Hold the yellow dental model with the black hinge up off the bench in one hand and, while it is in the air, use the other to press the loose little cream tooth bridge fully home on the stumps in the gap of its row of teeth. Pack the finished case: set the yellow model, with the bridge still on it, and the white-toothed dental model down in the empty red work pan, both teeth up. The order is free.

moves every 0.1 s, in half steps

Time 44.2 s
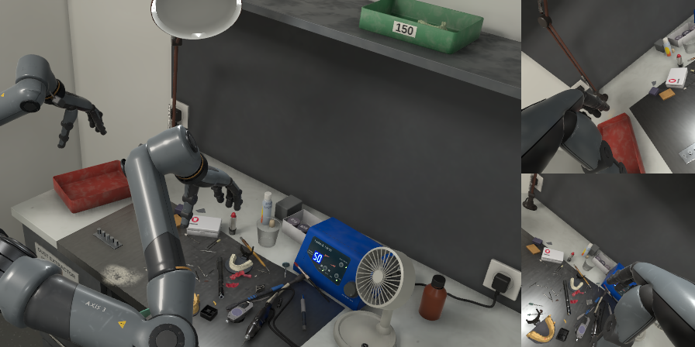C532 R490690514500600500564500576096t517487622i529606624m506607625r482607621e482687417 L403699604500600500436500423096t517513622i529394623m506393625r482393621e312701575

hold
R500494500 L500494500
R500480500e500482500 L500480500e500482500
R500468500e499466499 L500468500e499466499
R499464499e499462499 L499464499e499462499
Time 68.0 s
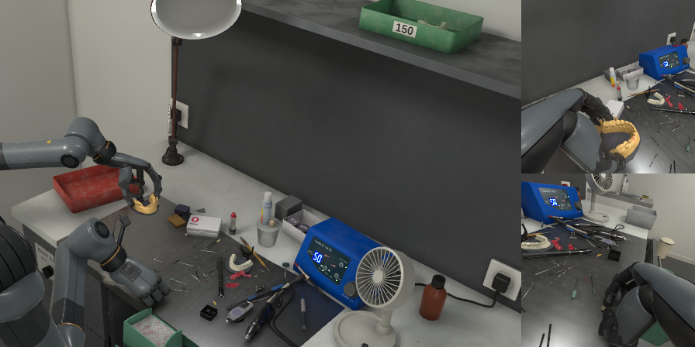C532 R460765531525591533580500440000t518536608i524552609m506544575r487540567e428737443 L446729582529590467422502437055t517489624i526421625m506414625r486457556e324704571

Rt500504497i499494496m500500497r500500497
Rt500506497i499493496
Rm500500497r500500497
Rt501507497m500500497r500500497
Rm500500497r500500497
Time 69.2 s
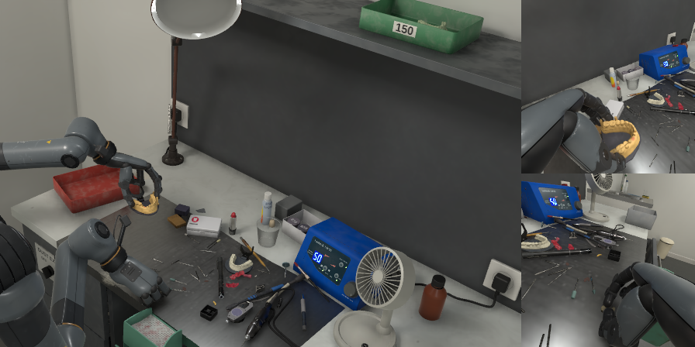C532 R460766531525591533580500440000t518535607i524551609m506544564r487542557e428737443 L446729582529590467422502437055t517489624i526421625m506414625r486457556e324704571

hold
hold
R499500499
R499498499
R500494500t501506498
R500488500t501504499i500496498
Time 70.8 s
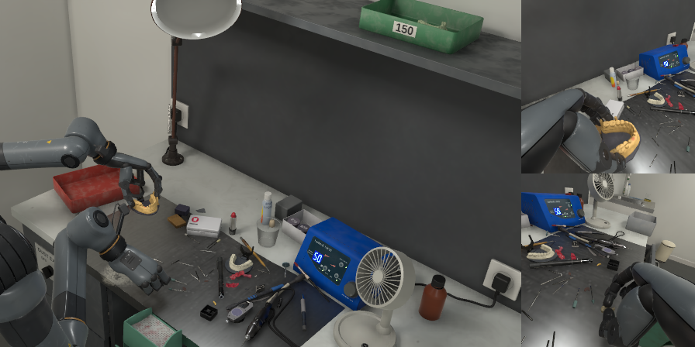C532 R460757531524591533581500442000t517535607i524551609m506544566r487542558e429737444 L446729582529590467422502437055t517489624i526421625m506414625r486457556e324704571

R496458518500474500500
R496466524500468500500
R496468527500464500500e506498497 Li500511499
R494468528500464500500e504498499
R494468528501464499500t501504498r500500501
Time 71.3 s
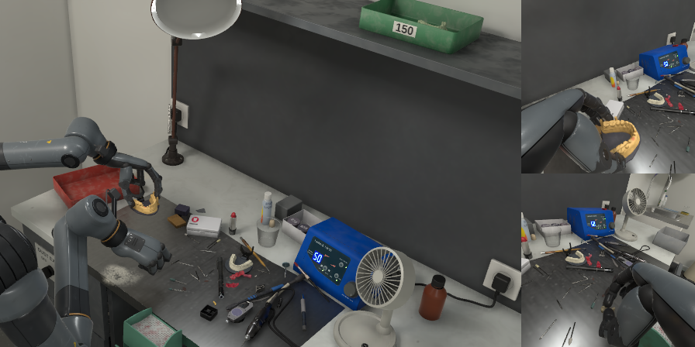C532 R458747539512591539596500471000t517535607i524551609m506544566r487542558e433736444 L446729582529590467422502437055t517488624i526421625m506414625r486457556e324704571

R494468528501464499500
R496470527500464500500
R496468527500464500500
R494468528500464500500
R494470528500464500500
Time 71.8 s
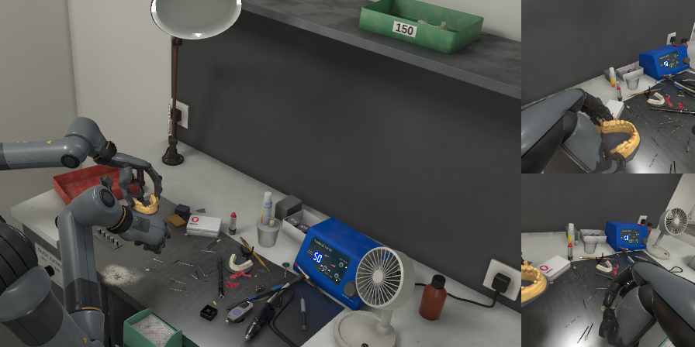C532 R456738547498592540600500505000t517535607i524551609m506544566r487542559e439733445 L446729582529590467422502437055t517488624i526421625m506414625r486457556e324704571

R494468528501464499500e531488506
R496468527500464500500e531486506
R494468528501464501500e528486509
R495468530501464501500
R494468528500464500500
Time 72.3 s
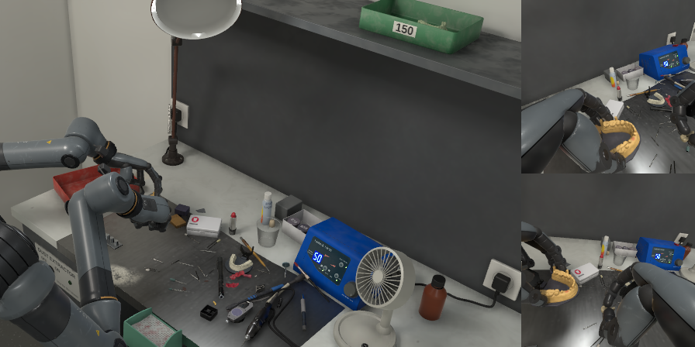C532 R455731554486591538594500535000t517535607i524551609m506544566r487542559e447730447 L446729582529590467422502437055t517488624i526421625m506414625r486457556e324704571

R494468528500464500500t501505498i499496498m500501499r500500499
R494468528500464500500t501504498i500497498
R494468531501466499500
R494476537501466499500
R491486542501466501500
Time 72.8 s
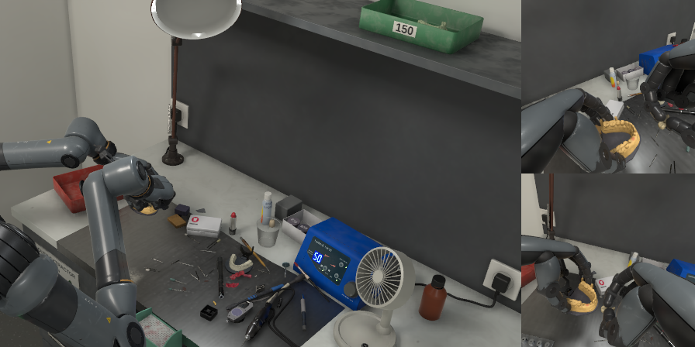C532 R452722564474592530575499566000t517535607i524552609m506545565r487542558e453725453 L446729582529590467422502437055t517488624i526421625m506414625r486457556e324704571

R488498545501472501500i500496498
R487508544500478500500t502505498i500495497
R490514535500484500500t502506498m500500499r500500499
R493514521501492501500t502507497i500494496
R496510510t502506498i500495497
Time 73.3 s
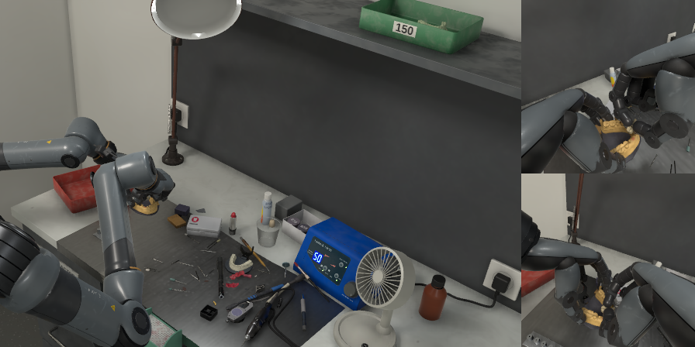C532 R449725573469591526564500577000t517536607i524552609m506545564r486542557e455722460 L446729582529590467422502437055t517488624i526421625m506414625r486457556e324704571

Rt501503498i500497498
Rm500500501r500500501
hold
R500502500499500499500
R499506499494502500500
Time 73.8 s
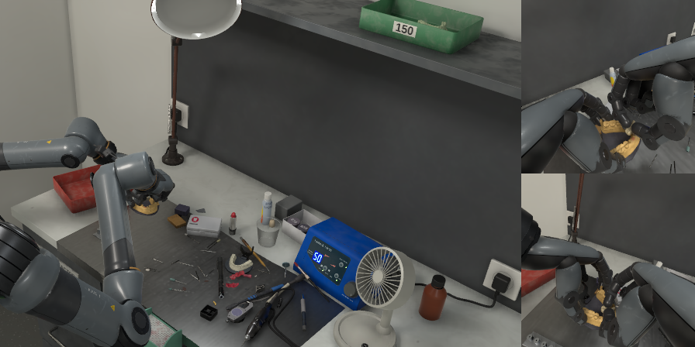C532 R449726573469592525564500577000t517535607i524551609m506545565r487542558e455722460 L446729582529590467422502437055t517488624i526421625m506414625r486457556e324704571

R497510497489506500500
R497512497489508500500
R499512499490508498500
R499510499
R500508500497500500500
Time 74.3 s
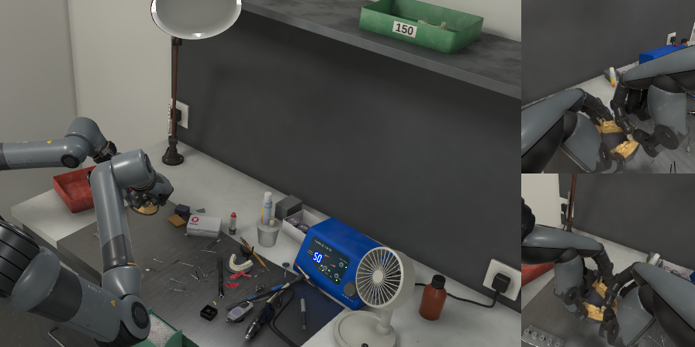C532 R449729572471594520568506573000t517535607i524551609m506545565r487542558e454721462 L446729582529590467422502437055t517488624i526421625m506414625r486457556e324704571

R500506500
hold
hold
R500502500501500501500
R500502500503500503500e503500492
R501504499503500503500e504500493
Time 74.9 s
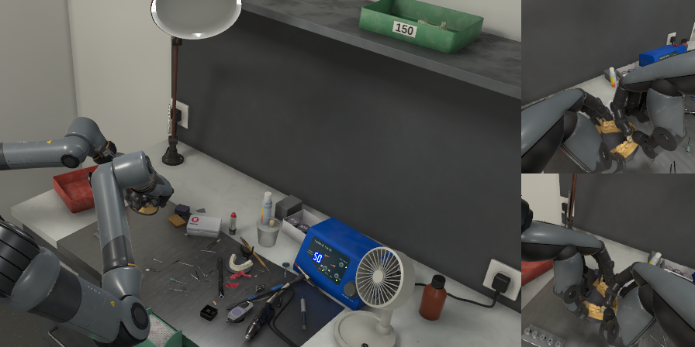C532 R449729572470593520568506573000t517535607i524551609m506545565r487542558e454721462 L446729582529590467422502437055t517488624i526421625m506414625r486457556e324704571

R499506499
R499508499
R500506500
hold
hold
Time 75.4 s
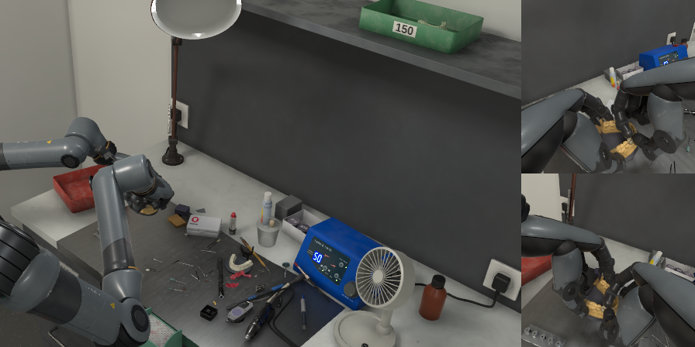C532 R449731572469593521567506574000t517535607i524551609m506545565r487542558e454722461 L446729582529590467422502437055t517488624i526421625m506414625r486457556e324704571

hold
Rt501502499i500498499
Rt500499500i500499500
Ri500501500
Rt500498500i500502500
Rt500498500i500503500
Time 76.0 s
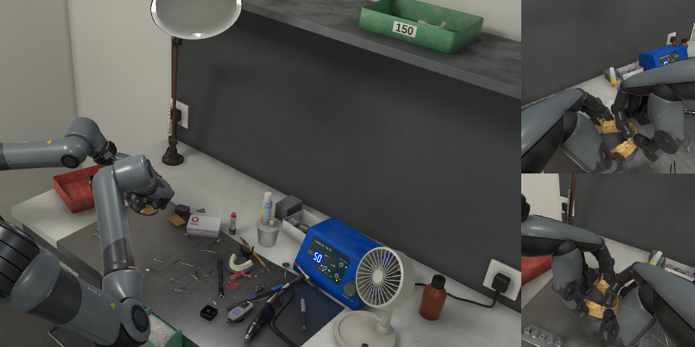C532 R449731572469593521567506574000t517534607i524552609m506545565r487542558e454722461 L446729582529590467422502437055t517488624i526421625m506414625r486457556e324704571

Rt500497500i500504500
Rt500496500i501510500m500499504r500499503
Rt500498500i501511500m500500506r500499505
Rt500500501i501510501m500500506r500499505
Rm500500505r500499505
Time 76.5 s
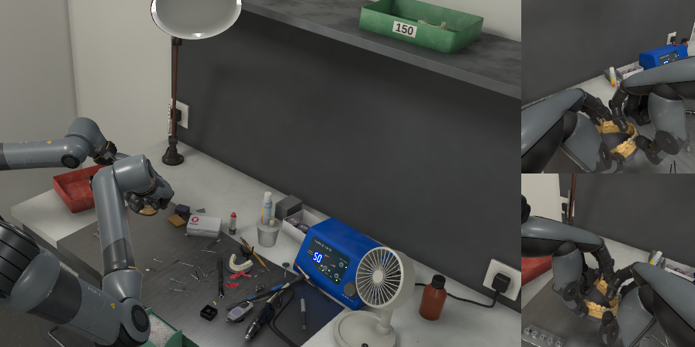C532 R449731572469593521567506574007t517530607i525563608m506545570r487541562e454722461 L446729582529590467422502437055t517488624i526421625m506414625r486457556e324704571

R500498500t500501500m500499504r500499504
R500494500i500501501
R500490500i500500501
R499486501i500498500m500500501
R499486501i500497500
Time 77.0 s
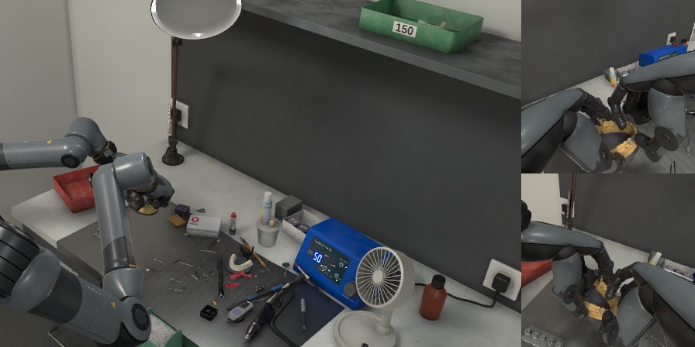C532 R449729572469593521567506574006t517531607i526565609m506544574r487540566e455721462 L446729582529590467422502437055t517488624i526421625m506414625r486457556e324704571

Ri500497499
Ri500498500
hold
hold
Rt500503500i500495500
hold
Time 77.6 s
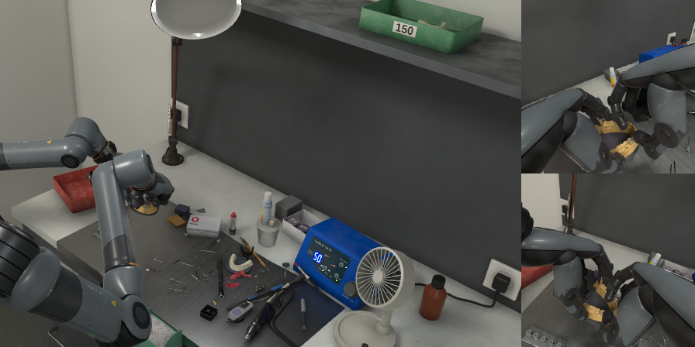C532 R449728572469593521567506574002t517533607i525559609m506544575r487540566e455721462 L446729582529590467422502437055t517488624i526421625m506414625r486457556e324704571

Rt500503500i500495500
Rt500503500i500495500
Rt500503500i500495500
Rt500503500i500495500
Rt500504500
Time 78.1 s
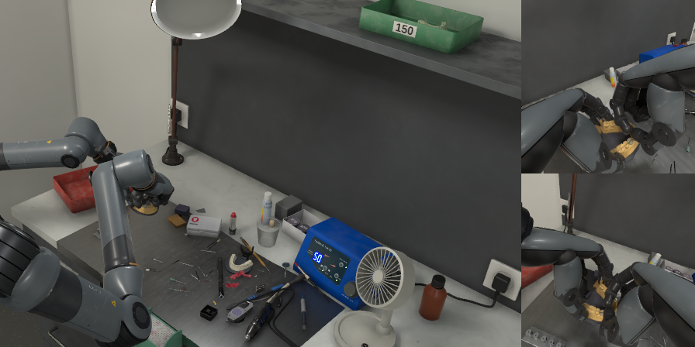C532 R449728572469593521567506574000t517537608i524552609m506544575r487540566e455721462 L446729582529590467422502437055t517488624i526421625m506414625r486457556e324704571

Rt500504500
R499502499t500504500
R499506499t500501499i500498498
R500508500t501502499i500497498m500500498r500500498
R500508500m500500497r500500497
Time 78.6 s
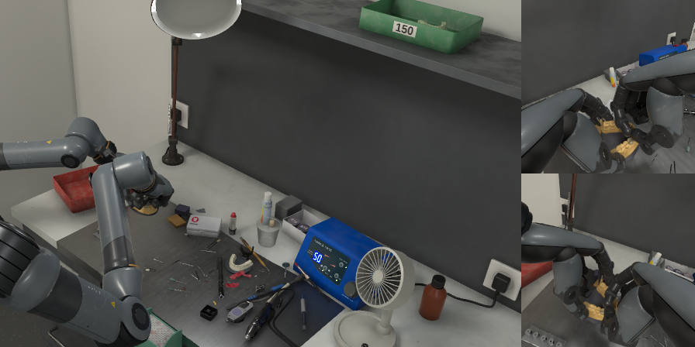C532 R449729572469593521567506574000t517539608i524551609m506544574r487540565e454721462 L446729582529590467422502437055t517488624i526421625m506414625r486457556e324704571

R500506500m500500497r500500497
R500506500t500502499m500500497r500500498
Rm500500497r500501498
hold
hold
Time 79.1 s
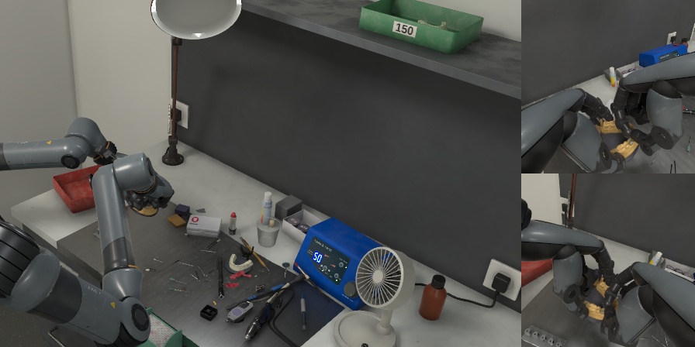C532 R449730572469593521567506574000t517539607i524550609m506544569r487541562e454722461 L446729582529590467422502437055t517488624i526421625m506414625r486457556e324704571

R500496497
R500490497
R501482499
R501476496
R509472480
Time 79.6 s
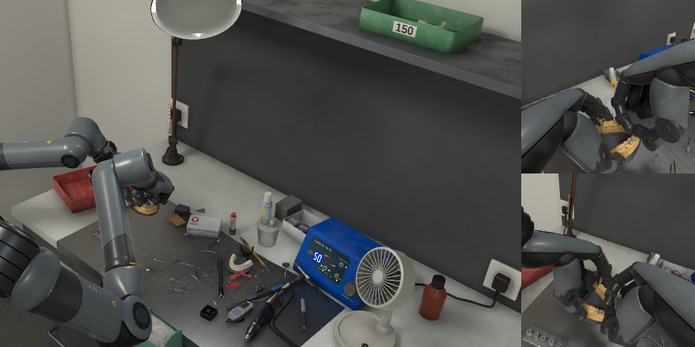C532 R449726571469593521567506574000t517539607i524550609m506544569r487541562e455721462 L446729582529590467422502437055t517488624i526421625m506414625r486457556e324704571

R520468461500502500500 L497500503
R534462444500506500500 L490502515501492499500
R546454433501512499500 L480504534501484499500
R552454430501516499500 L467506555499478499500
R552454433501516499500 L457510573497470497500
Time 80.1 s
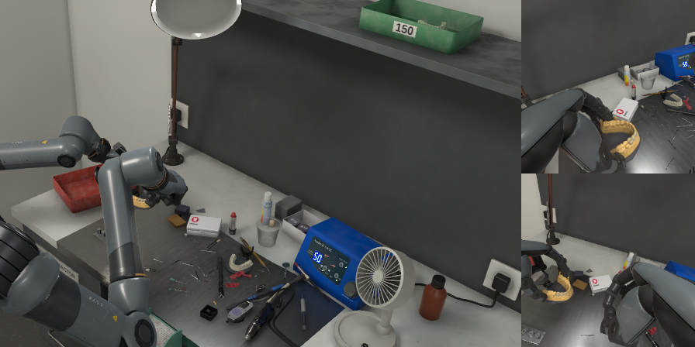C532 R461715555472593525574505567000t517539607i524550609m506544569r487541562e458721453 L441730591534589470431502427055t517488624i526421625m506414625r486457556e320705570

R552454433501518499500t501501499e517494461 L451512584499466496500
R553454431501518499500 L448512590500464497500
R556454431501518499500t500501499 L448512590499462499500
R556456431501518499500 L448514590499462499500
R554454433501518499500 L448512590500462497500e482502493
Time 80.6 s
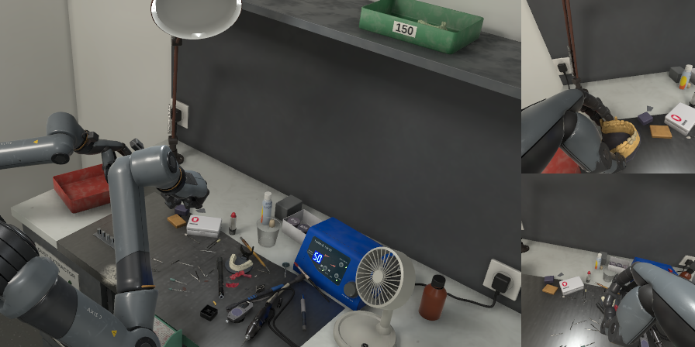C532 R476702537478592532584502553000t517539607i524550609m506544569r487541562e462720443 L427734616545588483460503408055t517488624i526421625m506414625r486457556e312707567

R553454431501518499500 L448512590499462496500
R550456434501518499500 L448516590499464496500
R550458437503518497500 L453522583499468499500
R544464445501516499500 L461526569500476500500t502468493i500511499m499521495
R536472456500512500500 L471530553501484499500
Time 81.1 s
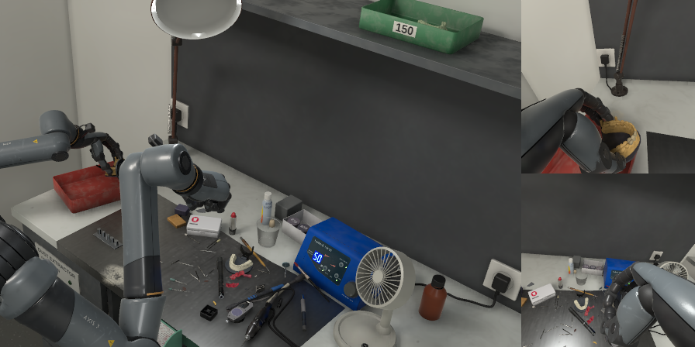C532 R489691521484592537592500539000t517539607i524550609m506544569r487541562e464719437 L414739638550586496487502401055t517488624i526421625m506414625r486457556e311708565

R524478471501508499500 L481526535501490499500
R514486480500506497500t501502500 L487520521
R507492490 L493510510500498500500
Rt501502499
R500500500
Lt502469494i500511499m499521495
